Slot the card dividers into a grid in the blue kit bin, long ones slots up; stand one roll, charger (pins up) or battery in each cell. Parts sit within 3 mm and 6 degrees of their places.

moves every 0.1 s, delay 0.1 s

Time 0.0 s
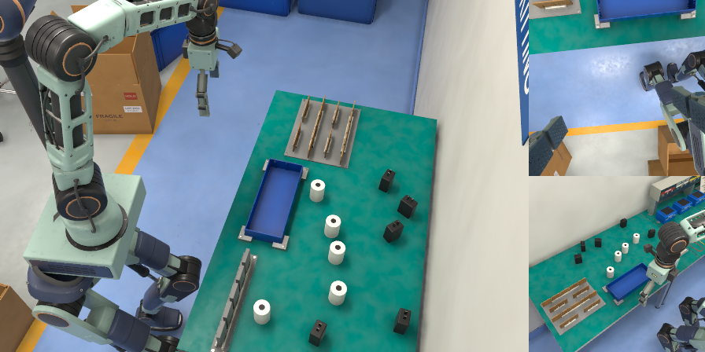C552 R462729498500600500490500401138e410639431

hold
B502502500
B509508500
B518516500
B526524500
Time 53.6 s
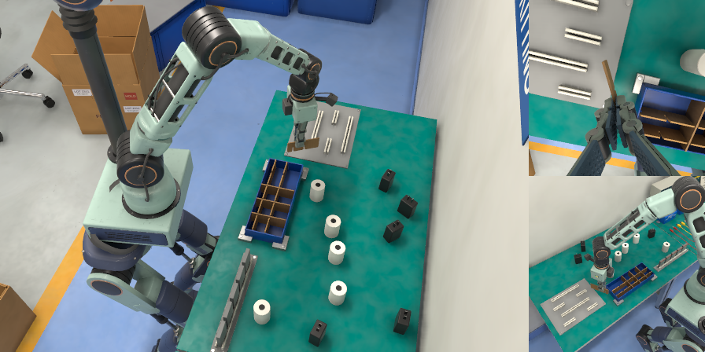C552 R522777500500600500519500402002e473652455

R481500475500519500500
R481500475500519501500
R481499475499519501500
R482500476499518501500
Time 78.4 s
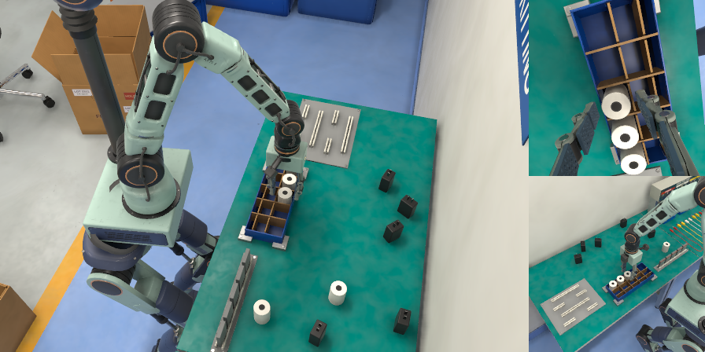C552 R511782460500600500403500526057e456643449

R514485467
R519494457
R520498453
R521500452
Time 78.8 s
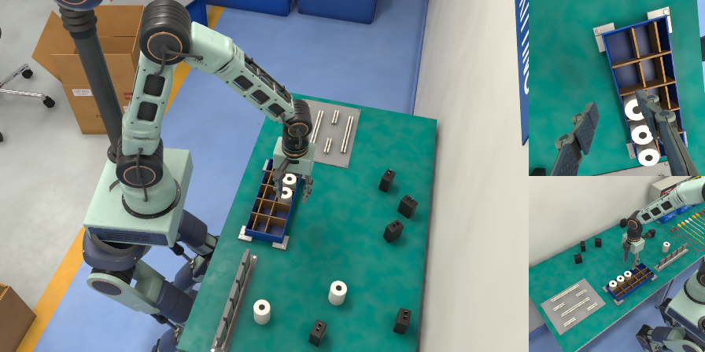C552 R517773448500600501403500526057e454642445

R520501453e517507484
R520501452e518508482
R520501452
R521500453
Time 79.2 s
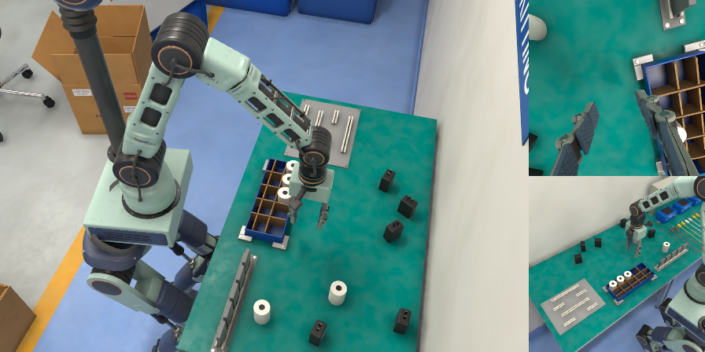C552 R526773428500600501403500526057e461645439

R521500453
R520501453
R520501454
R520500455
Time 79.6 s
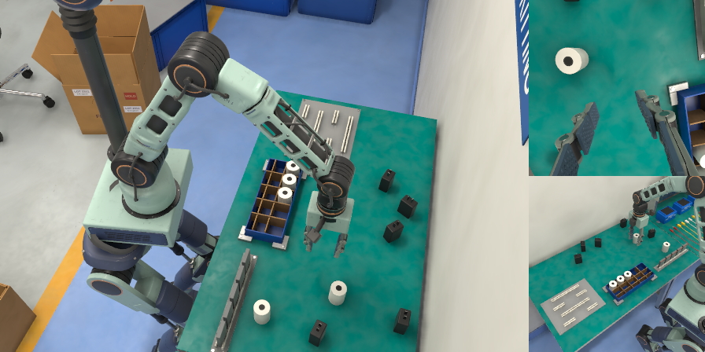C552 R535773407500600501403499526057e470650431

R518500457
R514501466
R509501477
R505500490
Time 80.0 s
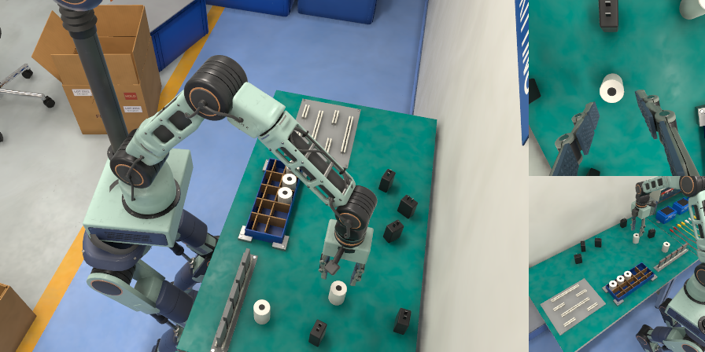C552 R542773390500600501403499526057e477656423

hold
hold
R500500500
hold
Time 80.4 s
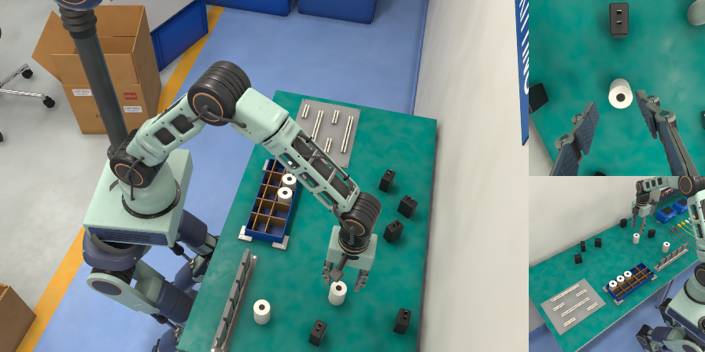C552 R544773387500600501403500526057e478658422

R498505502
R497511503
R497518504
R499522503
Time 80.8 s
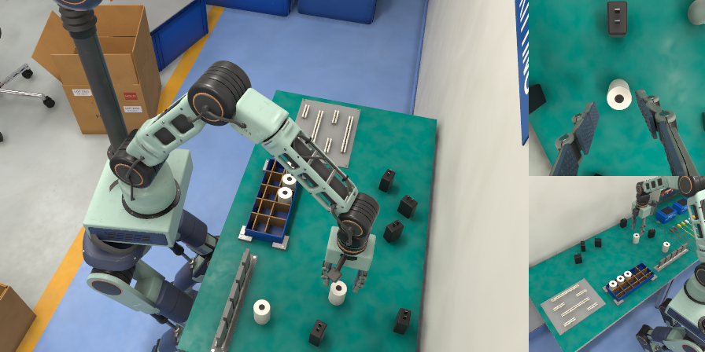C552 R543775388500600500403500526057e478658422

R499520502
R499514500
R500507500
hold
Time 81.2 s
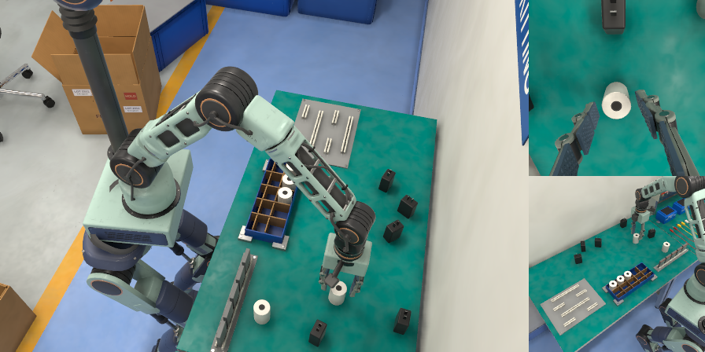C552 R542783389500600500403500526057e481660421

hold
hold
R500500500499500500460
R500500500499500500460
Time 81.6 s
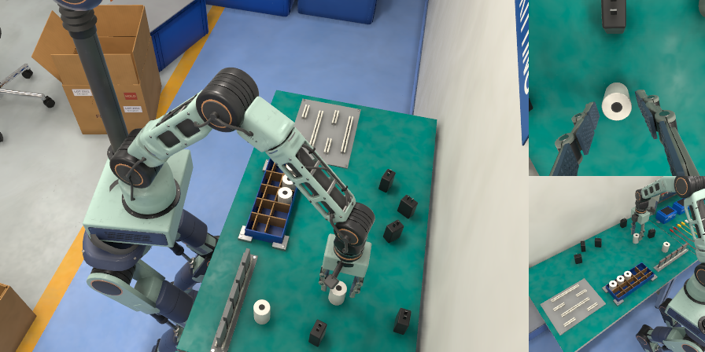C552 R543784389500600500403500526057e481661421

R500500500500500500460
R499500499500501500460
R500500500500501500460
R500500500
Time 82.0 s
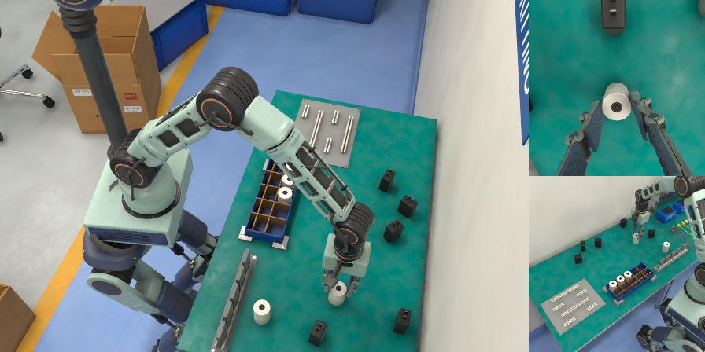C552 R543784389500600500404500526039e481660422

R500498500
R500488500
R499477502
R494471512
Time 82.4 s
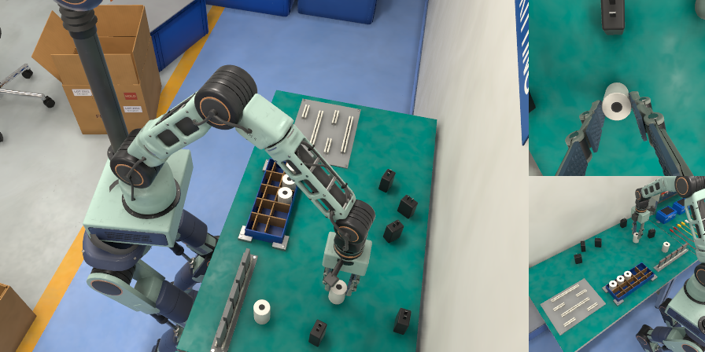C552 R543781389500600500404500527039e481660422

R486474523
R480483535
R475491543
R474497546501499501500
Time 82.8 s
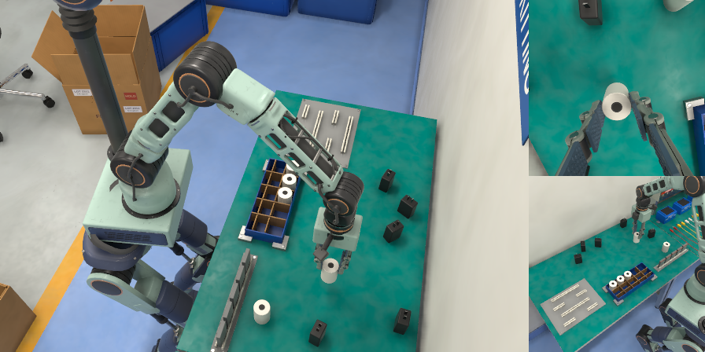C552 R536772400501600499404501527039e472652428

R474499546
R474500547501500501500
R474500547
R473500546
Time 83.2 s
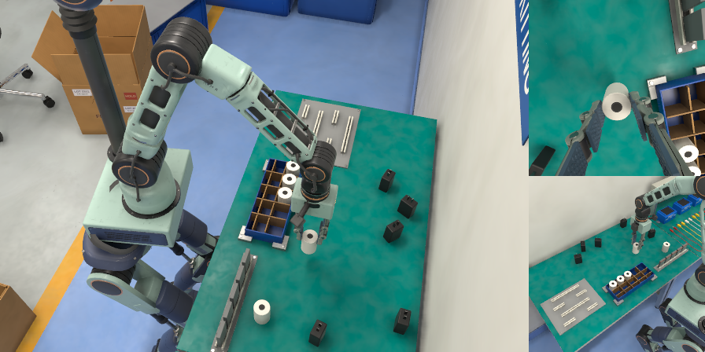C552 R524771420501600500403501526039e461645437

R473500546
R475499545
R476499543
R481500533
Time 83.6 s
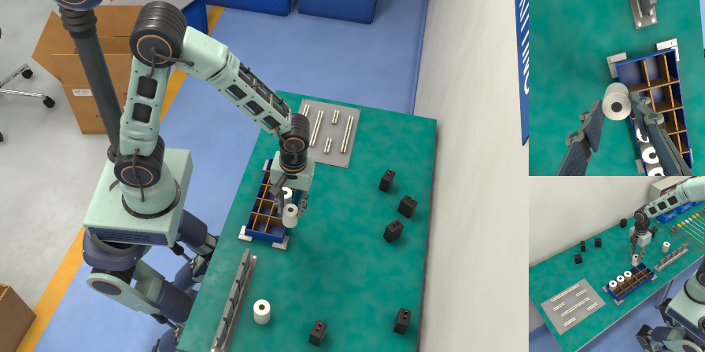C552 R513771440501600499403501526039e450641443

R487500522
R494500511
hold
R500500500
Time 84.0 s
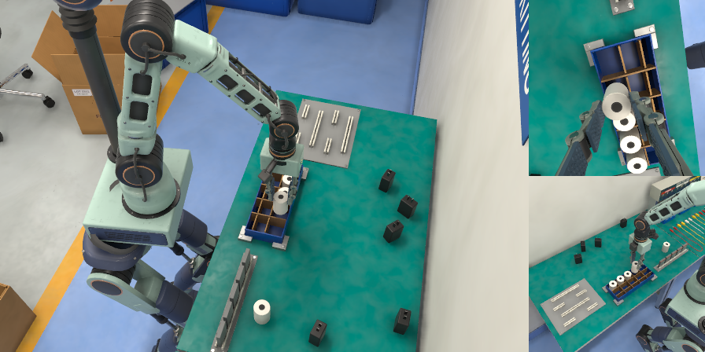C552 R508771448500600500403500526039e446640445

hold
R500501500
R501507500
R500515499
R500521499
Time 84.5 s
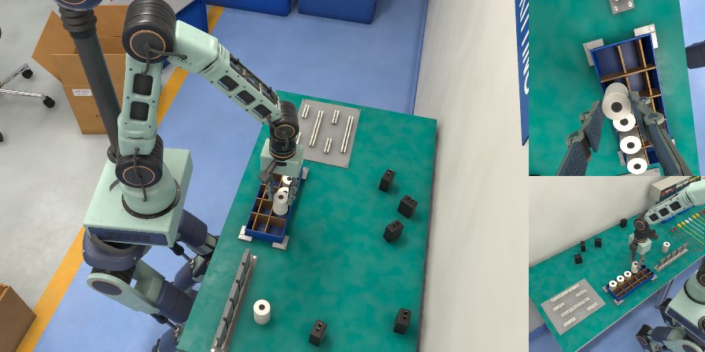C552 R508772448500600500403500526039e447640445

R500523500
R500520500
R500514500e512505497
R500507500
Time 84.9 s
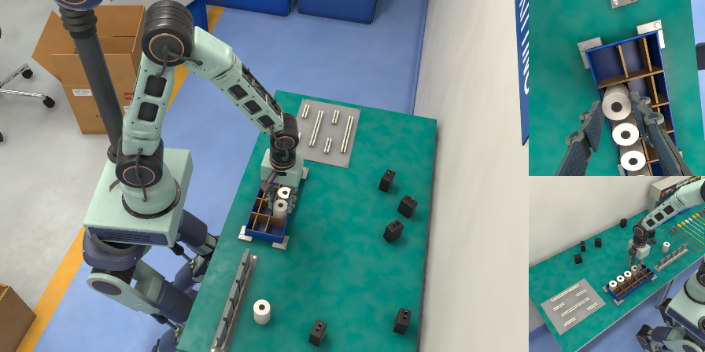C552 R508782448500600500403500526039e455642446

R500502500
hold
hold
R500501500500500500518
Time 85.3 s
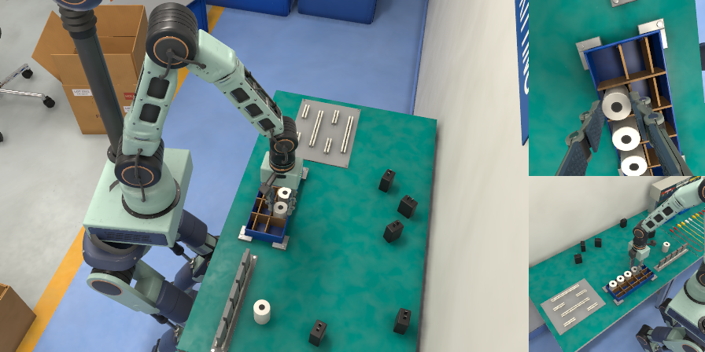C552 R508783448500600500403500526039e456643445

hold
hold
hold
R500491501
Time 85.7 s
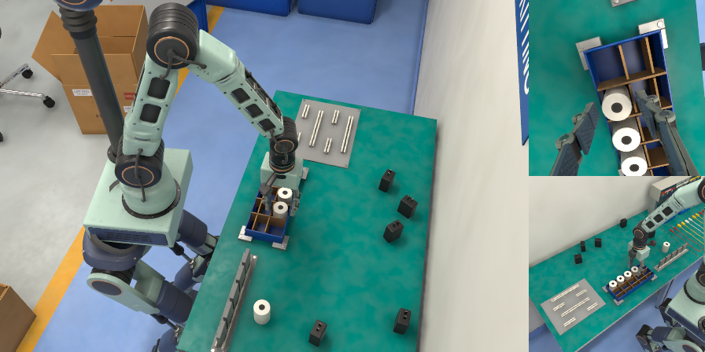C552 R508783448500600500403500526057e456643445

R500476500
R498471489
R495479470
R493490455
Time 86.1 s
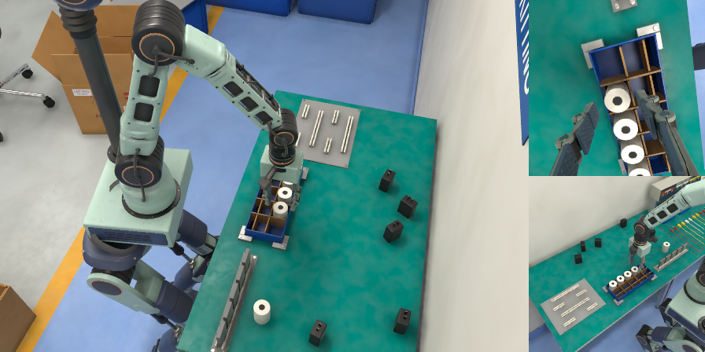C552 R508777447501600500403501526057e449641444

R491497448
R490500446
R491500446
R491500446
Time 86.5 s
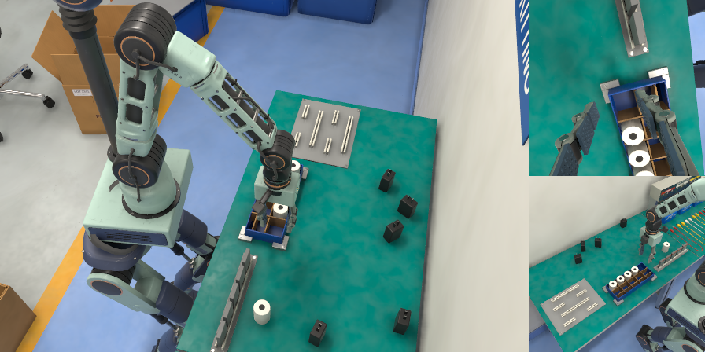C552 R505773428500600501403500526057e445640439

R491501445
R491501445
R491500446
R491500446
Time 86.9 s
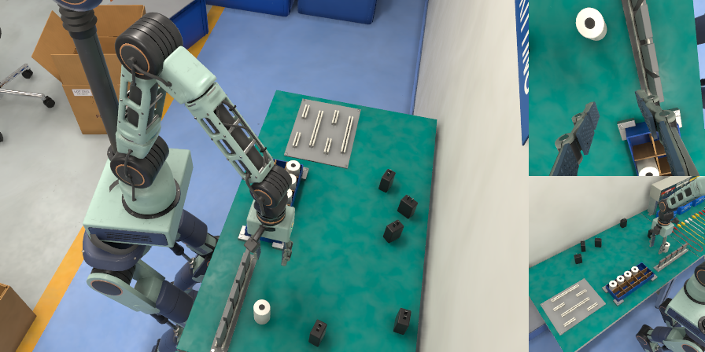C552 R501773402500600501403500526057e448641433

R491501446
R492501454
R494500467
R497500481
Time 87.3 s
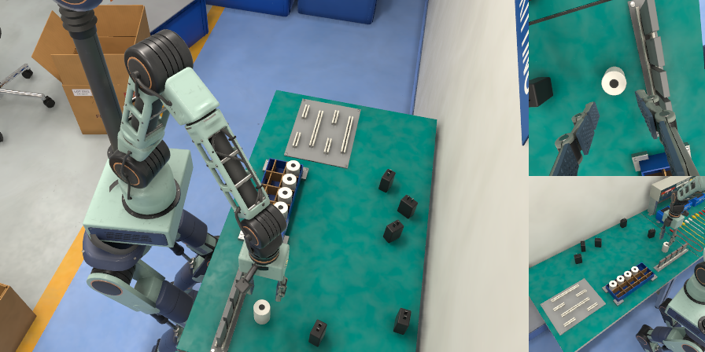C552 R497773380500600501403500526057e453644425

R499500492
hold
hold
hold
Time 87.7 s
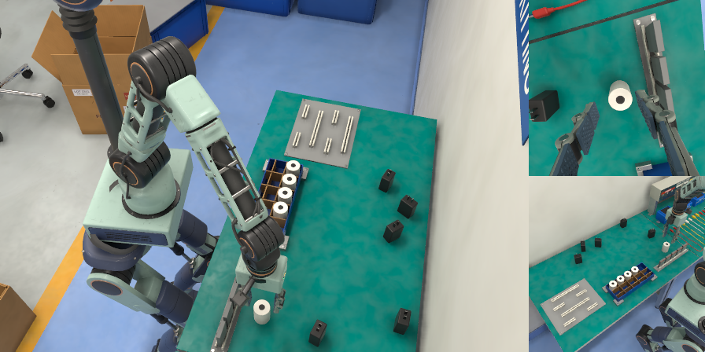C552 R496773374500600501403500526057e454644423

R500505503
R499512505
R499518505
R499521503
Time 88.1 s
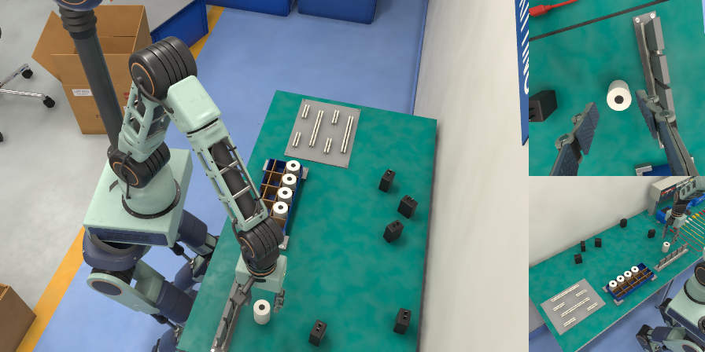C552 R496776376500600500403500526057e455645423

R499519502
R499514501
R500508500499500500500
hold
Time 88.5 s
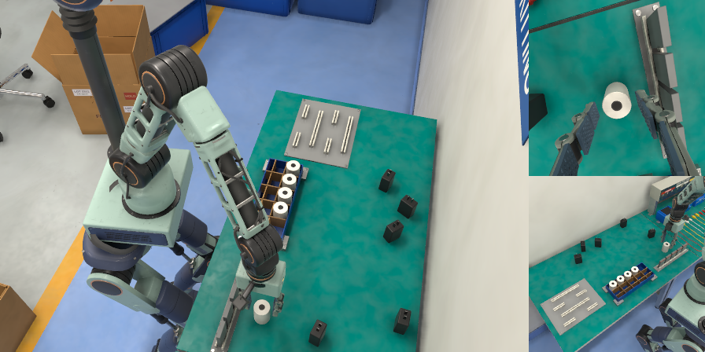C552 R496783376500600500403500526057e459647420

hold
hold
R500500500500500500460
R500500500500500500460
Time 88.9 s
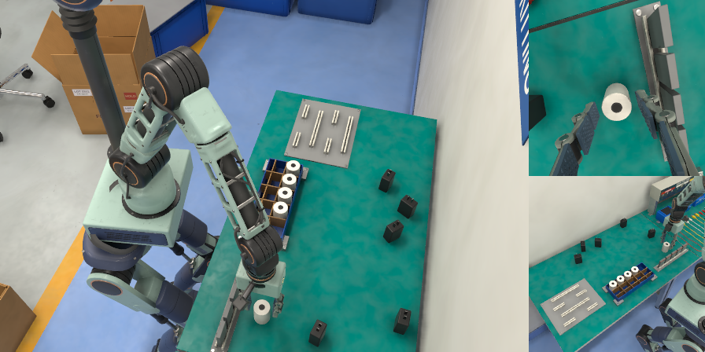C552 R496784376500600499403500526057e459647420

R500500500500500500460
R500500500500500500460
R500500500500500500460
hold
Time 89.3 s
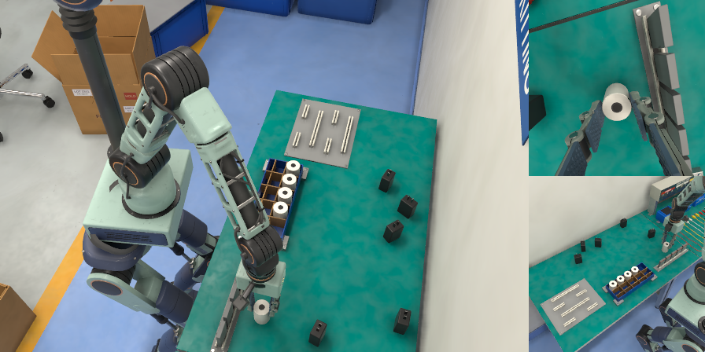C552 R496784376500600499403500526039e459647420

R500493500
R500482500
R501473508
R503472521
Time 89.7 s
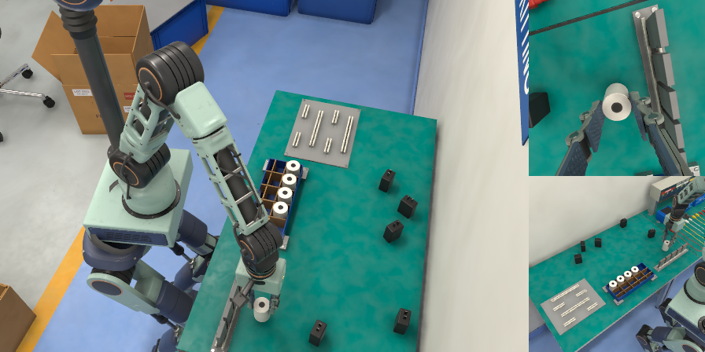C552 R496779377500600499404500526039e457646422

R506478536
R508488548
R509496553
R509499555
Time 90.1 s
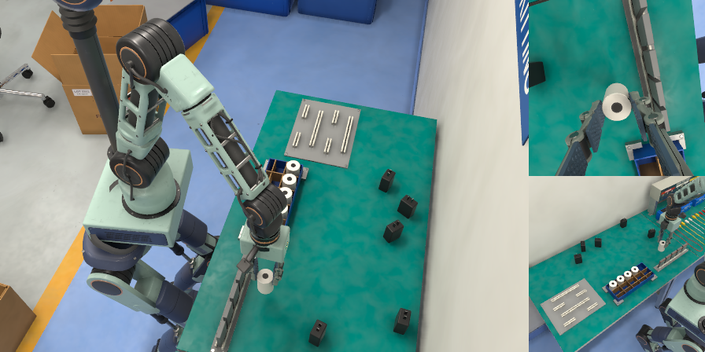C552 R498771393500600499403500526039e448641431

R509500555
R509500555
R509500555
R508499554
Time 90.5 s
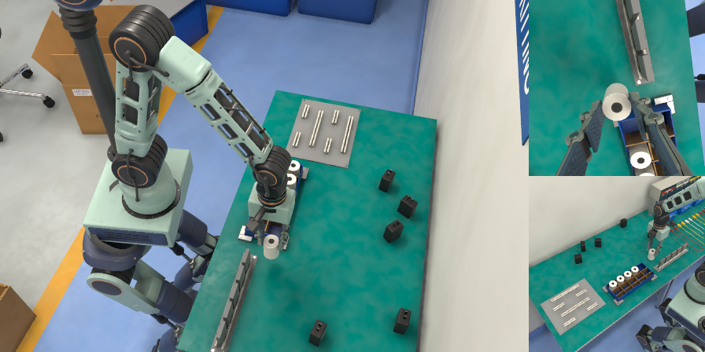C552 R501771414500600498404500526039e444640438

R507500547
R505500534
R504500520
hold
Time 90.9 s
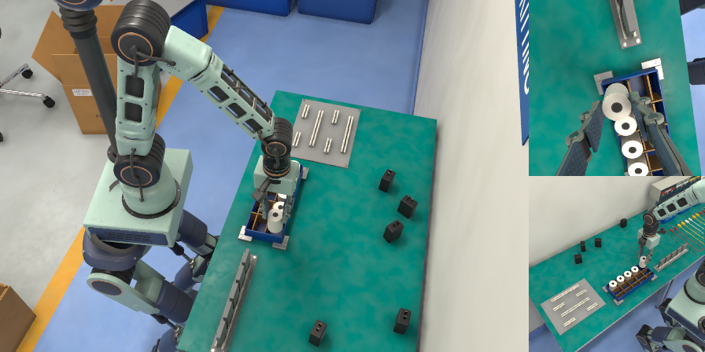C552 R504771435500600498403500526039e443639442

R500500501501500500500
hold
hold
hold
